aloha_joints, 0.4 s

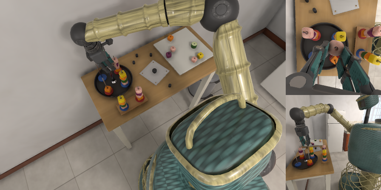R joints 130 -4 72 87 -51 -88 -17, 597 256 196, 2 -22 -97, -99 -11 0, 30. Torso joints 468. Base. Camera 50 148 905, 44 -3 -90, -19 -98 -6
[2.268, -0.073, 1.250, 1.516, -0.892, -1.535, -0.299, 0.27, 0.468, 0.000, 0.000, 0.000]

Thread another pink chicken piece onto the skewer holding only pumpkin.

[2.280, -0.172, 1.287, 1.455, -0.855, -1.542, -0.251, 0.25, 0.467, 0.000, 0.000, 0.000]
